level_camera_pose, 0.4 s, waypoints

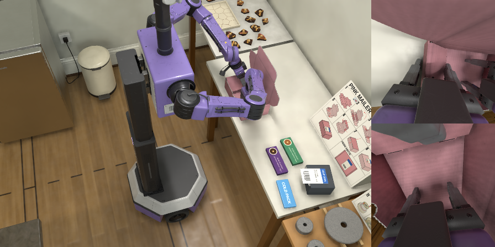R 334 1611 1282, 0 100 0, 96 0 29, 70. L 311 1582 1416, 40 91 -8, 22 -18 -96, 60. Base. Camera 1626, 0 82 58, 100 1 0
R583903571500600500596500529070 L578895604540591492522482404060 B500500500

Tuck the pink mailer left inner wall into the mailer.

R583905570500600500596500529070 L576899607545589512529499404040
